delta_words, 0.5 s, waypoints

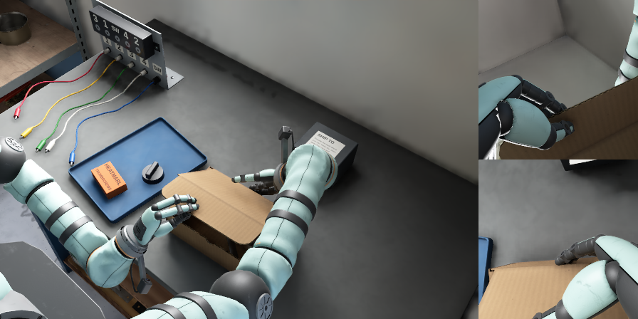R 24 817 620, -89 41 18, 45 84 31, 75, tips 13 -2 105, 18 81 106, 10 90 104. L -81 750 514, 90 2 43, -1 100 -3, 0, tips 16 -39 103, 20 -49 106, 4 -47 108. Base. Camera 928, 1 76 65, 100 -1 0

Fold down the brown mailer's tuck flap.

R left 3 down 5 near 2 tipnear 1 tipleft 1 close 19t500500500i500499500m489480501 L right 6 down 5 away 7 tipleft 1t499487494i497513495m501513494 B500500500
